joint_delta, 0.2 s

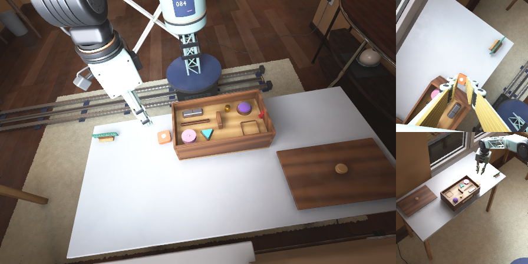R joints 12 57 72 1 51 52, 973 -200 903, 1 1 -100, -90 -44 -1, 25. Torso joints 160. Camera 1353 -27 1363, -54 -2 -84, 13 99 -10

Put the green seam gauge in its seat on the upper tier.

R532503504493498567493
